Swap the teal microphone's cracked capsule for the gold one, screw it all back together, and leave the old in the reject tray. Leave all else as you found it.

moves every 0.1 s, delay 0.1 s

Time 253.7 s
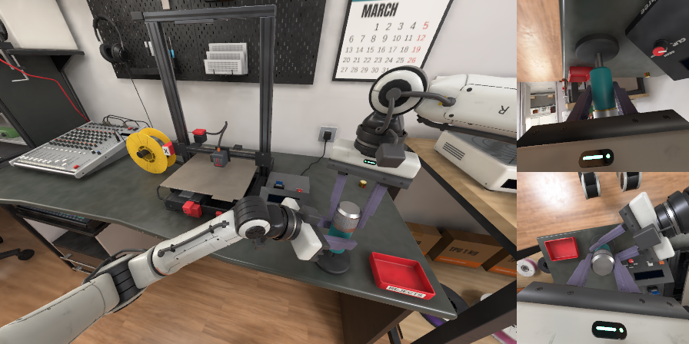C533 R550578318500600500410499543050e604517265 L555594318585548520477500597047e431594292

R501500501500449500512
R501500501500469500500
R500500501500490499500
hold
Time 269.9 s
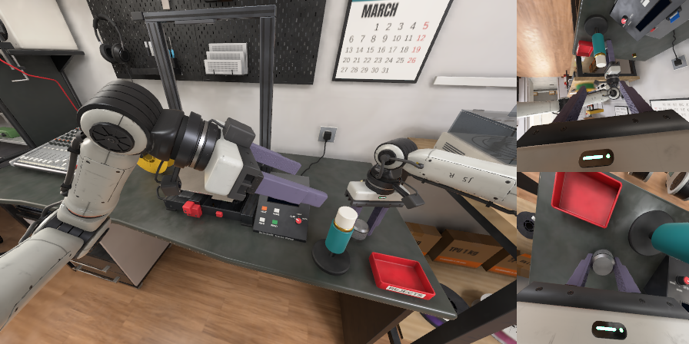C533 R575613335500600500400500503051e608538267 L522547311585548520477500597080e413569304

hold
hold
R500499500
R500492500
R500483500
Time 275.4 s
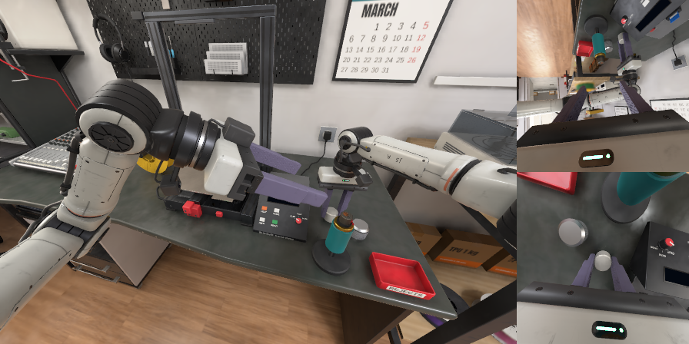C533 R560613351500600500401500512039e586539280 L522547310585548520477500597080e413569304

hold
hold
hold
R500500500500500500515
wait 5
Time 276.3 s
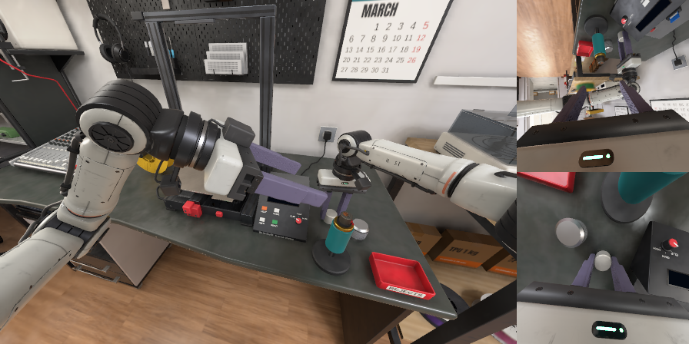C533 R560614351500600500401500512039e586540280 L522547310585548520477500597080e413569304

hold
hold
R500493500
R500481500
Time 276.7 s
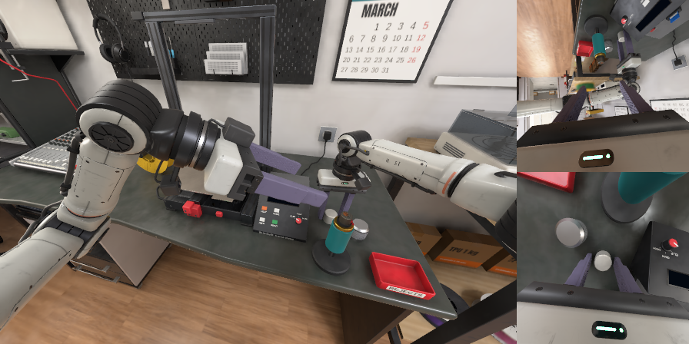C533 R560614351500600500401500512054e586540280 L522547310585548520477500597080e413569304

R499469497
R497460491
R495456485
R494455479
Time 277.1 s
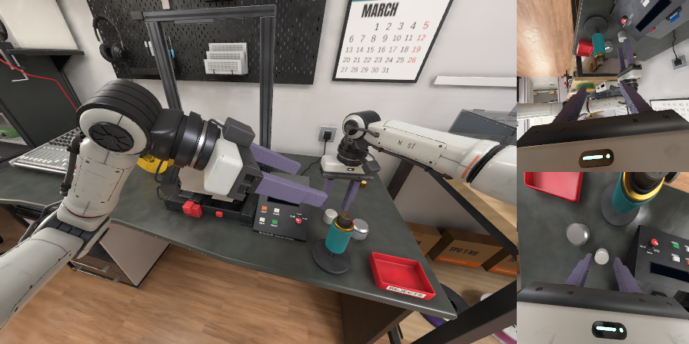C533 R559599348500600500401500512054e588534279 L522547310585548520477500597080e413569304

R493455475e513474489
R492456474e511474488
R491457472e509476488
R490460469
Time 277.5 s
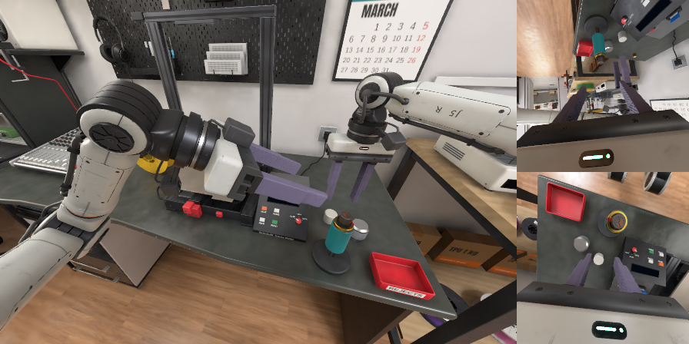C533 R556579337500600501401500512054e594523274 L522547310585548520477500597080e413569304

R489470464
R487484459
R489499465
R493511479
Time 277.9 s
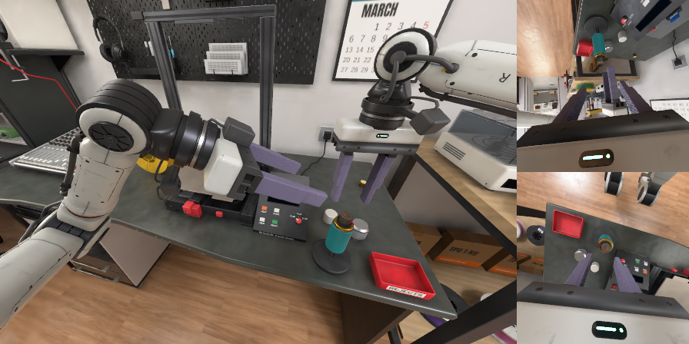C533 R551568321500600501401500512054e600515267 L522547310585548520477500597080e413569304

R497514491
hold
hold
R499500500
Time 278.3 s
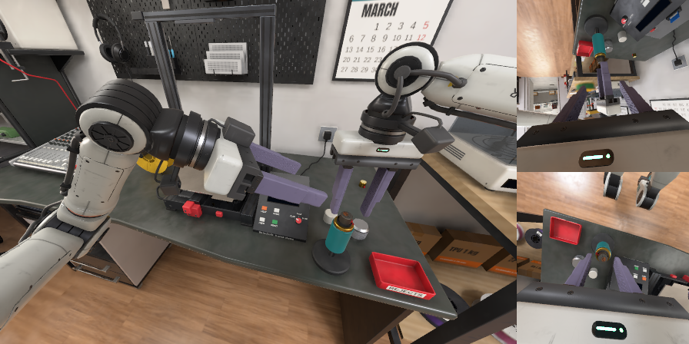C533 R550572317500600500401500512054e603517266 L522547310585548520477500597080e413569304

hold
R500506501500500500482
R500516501
R500517501500500500460
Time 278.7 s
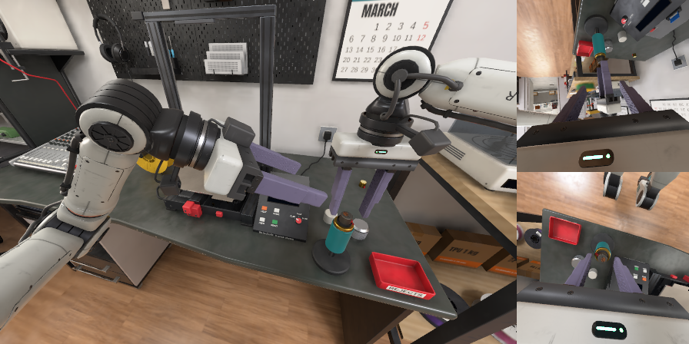C533 R549574318500600500401500512054e603517266 L522547310585548520477500597080e413569304

R500508500500500500460
R500501500500500500462
R500500500
hold
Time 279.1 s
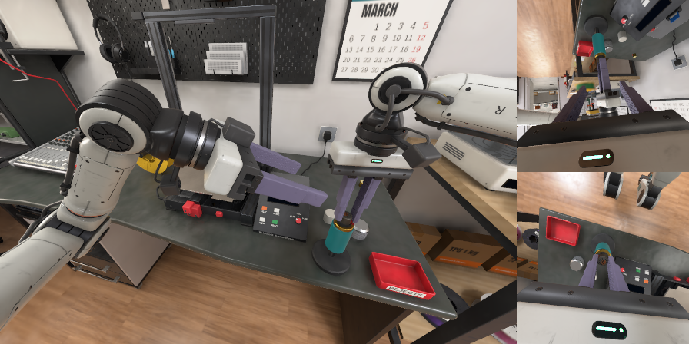C533 R550577318500600500401500512023e604519266 L522547310585548520477500597080e413569304

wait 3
R500493500
R502484499500501500500
R510479496500504500500e504488492
R521481492500509500500
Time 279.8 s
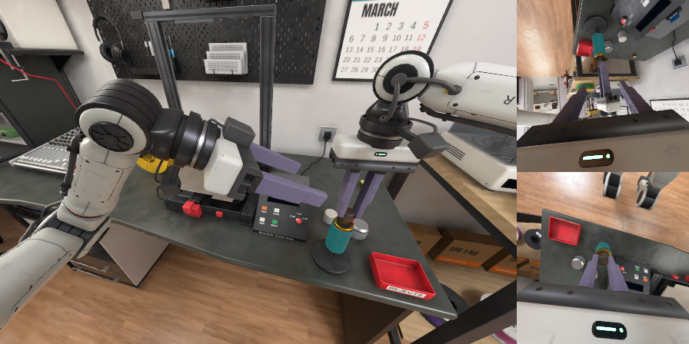C533 R550573317500600500401500513023e604518266 L522547310585548520477500597080e413569304

R534495487500514500500
R543512484500518500500
R543526484499522500500
R538535485499525500500
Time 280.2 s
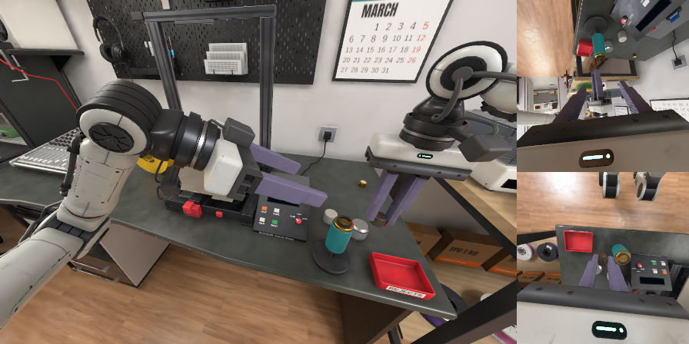C533 R566574311500600501407499536023e613518257 L522547310585548520477500597080e413569304

R534540487500524499500e522515475 L500500500
R532542488500522500500
R527540490500519500500
R522536491500515500500
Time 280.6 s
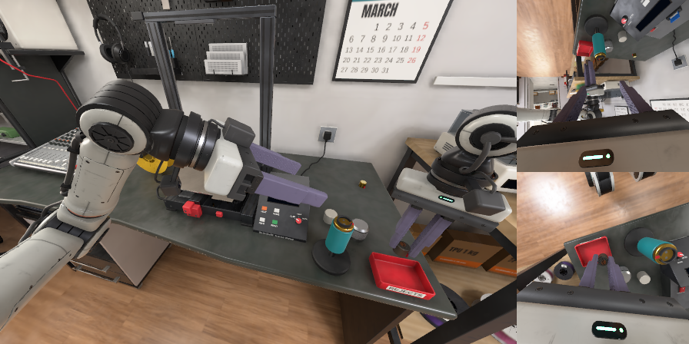C533 R581591306500600500426500567023e624526245 L522547310585548520477500597080e413569304

R513527495500509500500
R505519498
R501510500
hold
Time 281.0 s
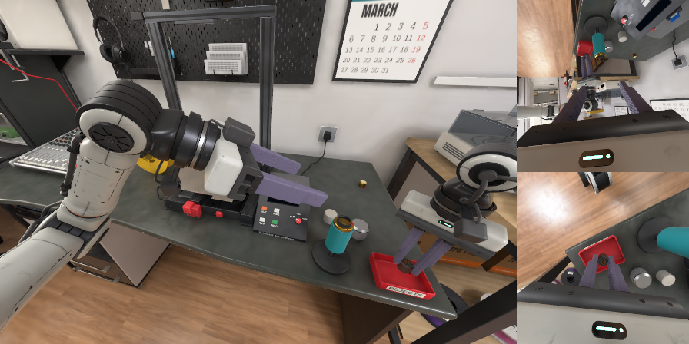C533 R586603304500600500434500575023e627531241 L522547310585548520477500597080e413569304

hold
R502512501
R503523502
R503524501
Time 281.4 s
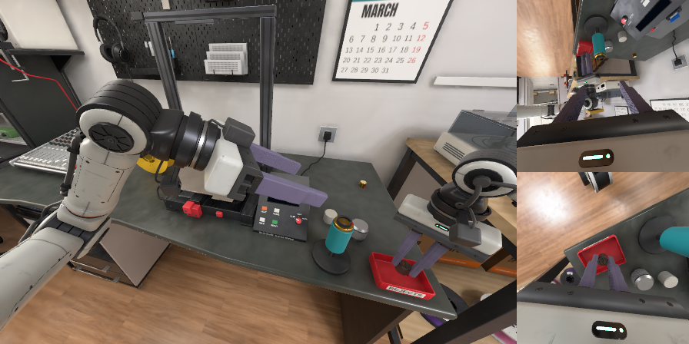C533 R586606304500600500434500575023e627532241 L522547310585548520477500597080e413569304

R501517500
R501509500
hold
R500501500
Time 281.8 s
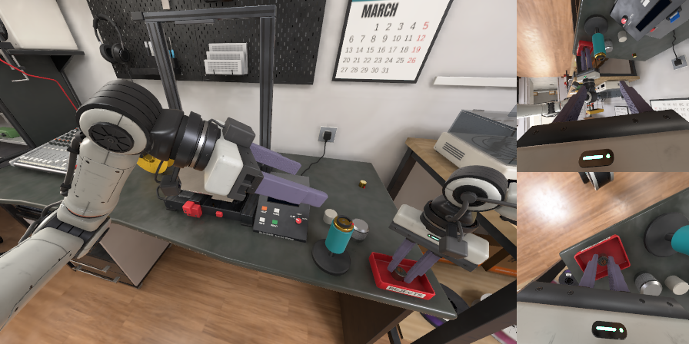C533 R587612304500600500433500575023e627535241 L522547310585548520477500597080e413569304

hold
R500501500500500500513
hold
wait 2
R500497500
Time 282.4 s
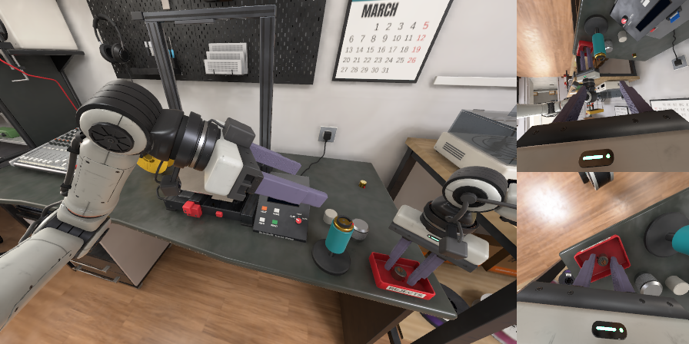C533 R587613304500600500434500575036e627536241 L522547310585548520477500597080e413569304

R500486500
R500472500e499487499
R500459500e498482499
R500451500
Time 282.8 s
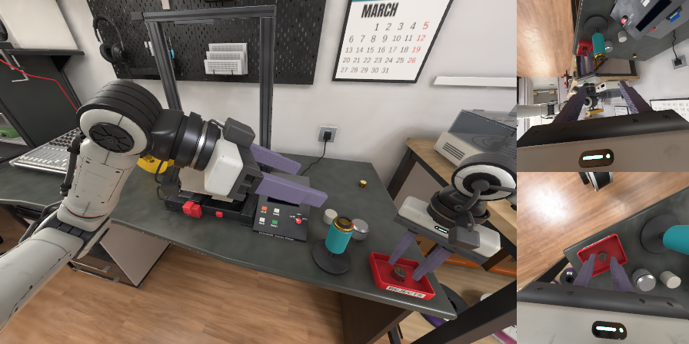C533 R587604304500600500434500575036e627533241 L522547310585548520477500597080e413569304

R500448500
R500447500
R500447500
R499449500e492478504
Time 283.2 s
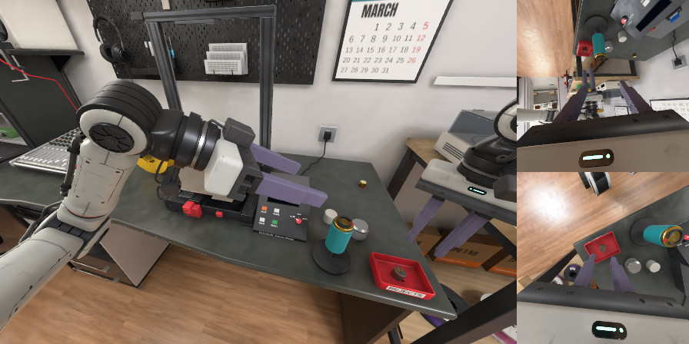C533 R587581304499600501434499575036e626525240 L522547310585548520477500597080e413569304

R499458500
R500470500
R501485500
hold
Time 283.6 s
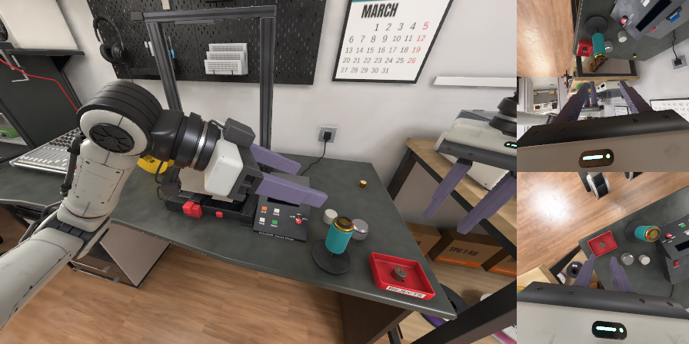C533 R587564304500600500433499575036e623518241 L522547310585548520477500597080e413569304

hold
hold
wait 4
R500500501 B502500504
B509500515
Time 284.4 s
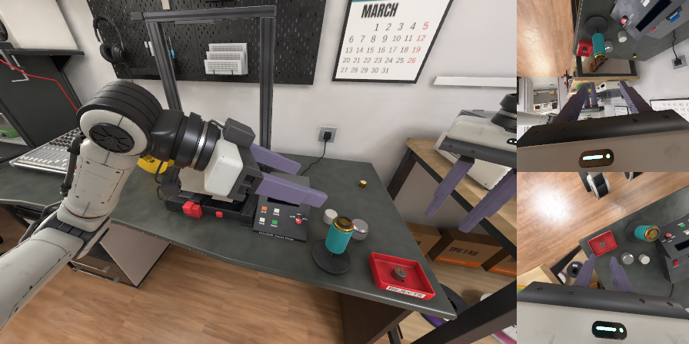C533 R587564304500600500434500575036e623517242 L522547310585548520477500597080e413569304

B520501531
R499501502 L499501502 B531501546
B538502558
B542502564
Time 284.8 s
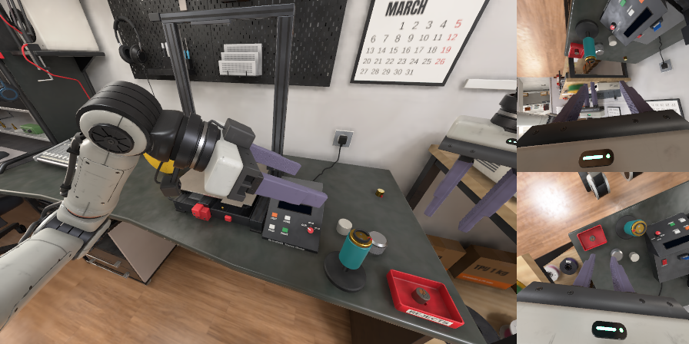C533 R587564305500600501433499575036e623517242 L522547311585548521477499597080e413569304

L499500500 B543503566
B542503564
R499500500 B538502558
B530501547
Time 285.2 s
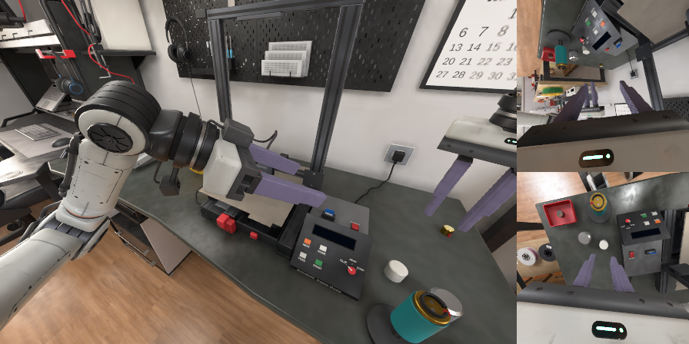C533 R587564305500600500434500575036e623517242 L522547310585548520477500597080e413569303

B521501533
R501499498 B510501517
L501499499
hold
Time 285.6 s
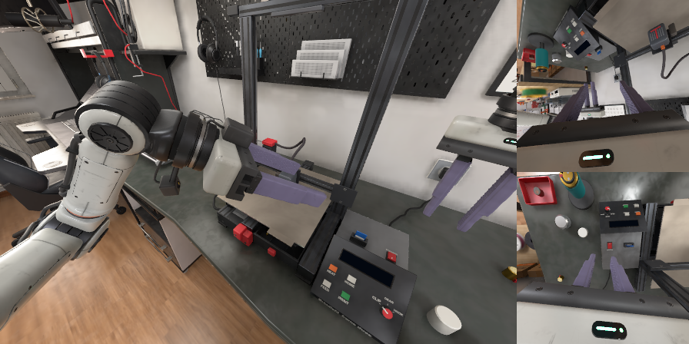C534 R586564304500600500434500575036e623517242 L522547310585548520477500597080e413569303

L501500499
hold
hold
hold
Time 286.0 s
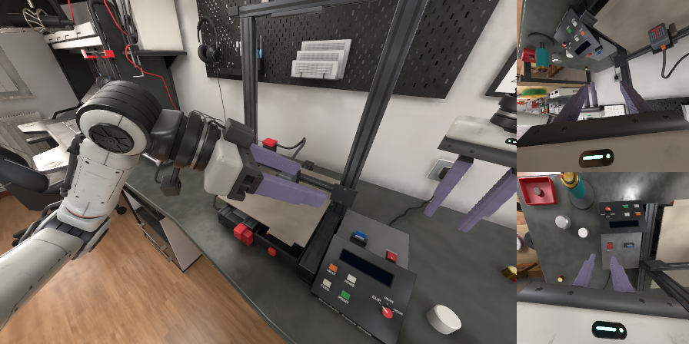C533 R587564305500600500434500575036e623517242 L522547310585548520477500597080e413569304

R504494500500502500500
R510490500500507500503
R526503500500521500500
R542520500500534500505
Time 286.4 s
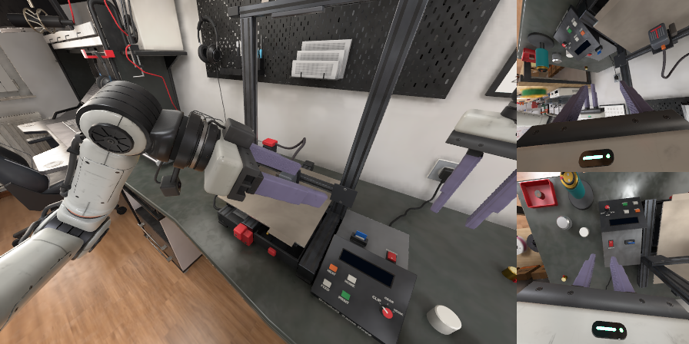C533 R590562305500600501441499580036e623517241 L522547310585548520477500597080e413569304

R552530501500541500500
R554533501500543500508
R554533500500543500500e509512484
R554533500500543500500
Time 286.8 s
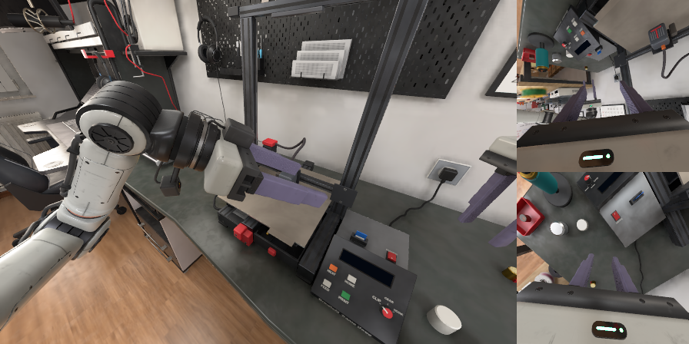C533 R613575305499600500499500600044e628524234 L522547310585548520477500597080e413569304

R554532501500543499500
R554533501500543499505
R554533501500542499500
R553533501500542499503
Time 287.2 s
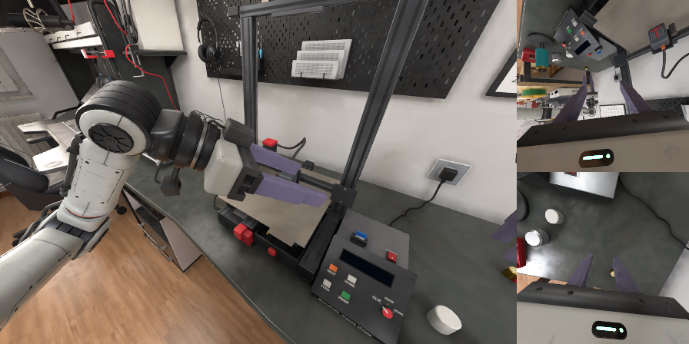C533 R637590305499600500562501579049e631529230 L522547310585548520477500597080e413569304

R550533501500541499500
R545531501501538499500
R529527501501523499500
R512521501
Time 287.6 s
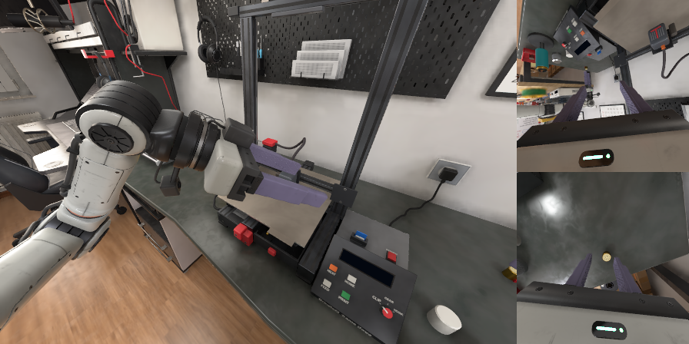C533 R657604304499600500595501531052e630534234 L522547310585548521477500597080e413569304

R502511502
R500503502500500499500
hold
hold
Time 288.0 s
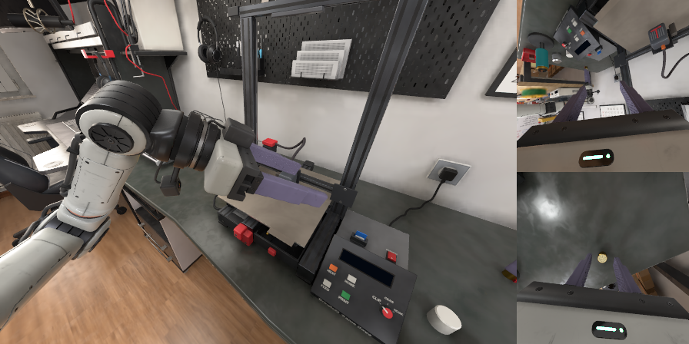C533 R659608305500600500596501529052e630536236 L522547310585548520477500597080e413569304

hold
hold
hold
R499499500
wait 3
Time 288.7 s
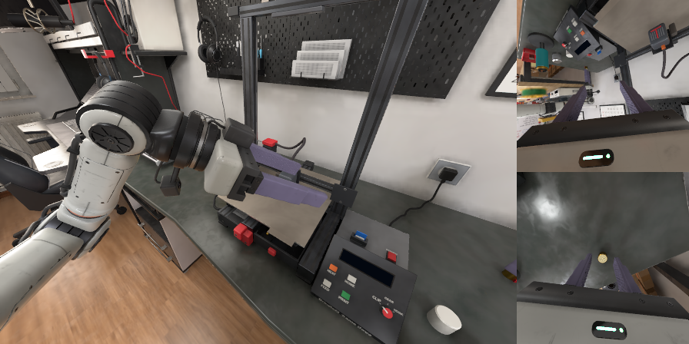C533 R659608305500600500596500529052e630536236 L522547310585548520477500597080e413569304

R500512499500500500486
R500521498500500500460
R501516499
hold
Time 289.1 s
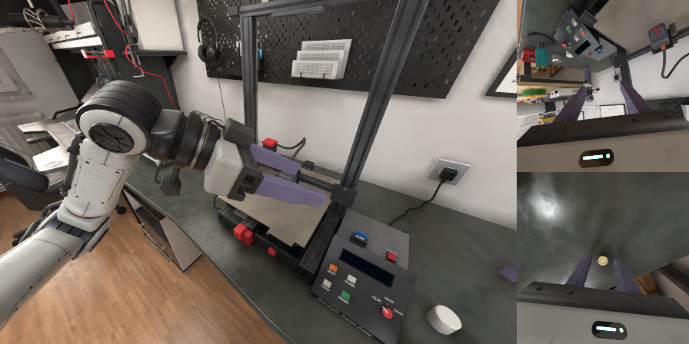C533 R659614304500600500596500529052e630538236 L522547310585548520477500597080e413569304

hold
hold
hold
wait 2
R500486500e499490498
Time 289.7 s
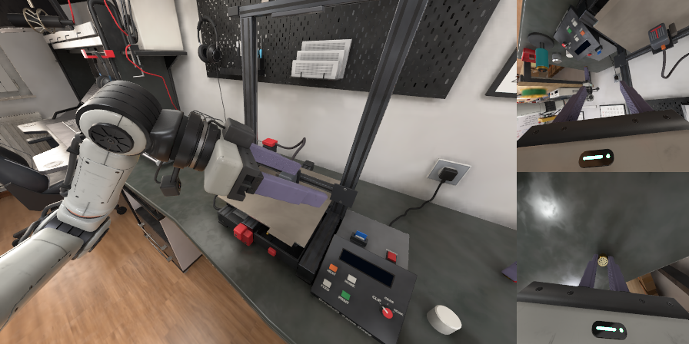C533 R659614304500600500596500529023e630538236 L522547310585548520477500597080e413569304

R500470500e499485497
R499456500
R500450499
R500446500
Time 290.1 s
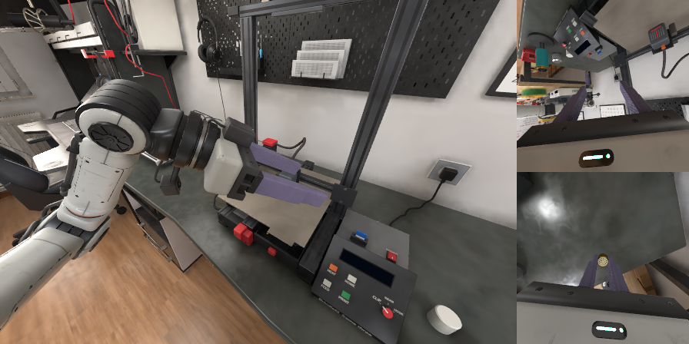C533 R659599304500600500596500529023e630533235 L522547310585548520477500597080e413569304

R499445500
R500446500
R500448500
R500457500
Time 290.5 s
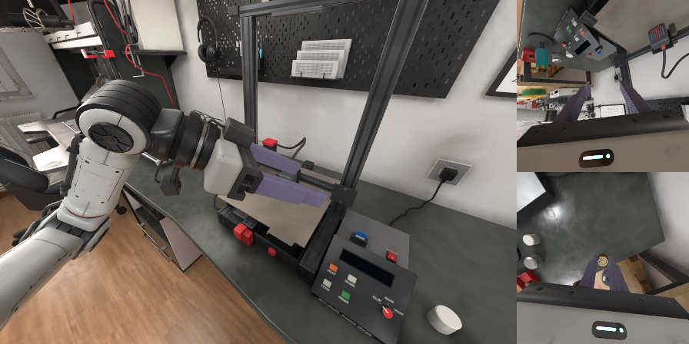C533 R659578304500600500596500529023e627525238 L522547310585548520477500597080e413569304

R500469500
R500484500
R500495500
hold
